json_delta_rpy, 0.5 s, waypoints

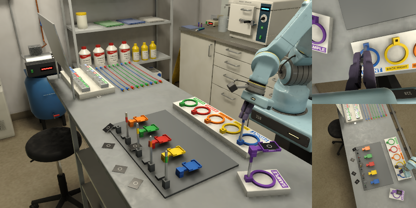R 459 97 150, 38 0 -93, 0 -100 0, 5. Base. Camera 1141 680 612, -45 -78 -44, -87 50 -1

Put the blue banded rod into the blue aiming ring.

{"arm": {"position": {"x": 0.2, "y": 1.0, "z": -2.5}, "grip": 0.00}, "base": {"forward": 0.0, "left": -0.3, "turn_left": 0.0}}
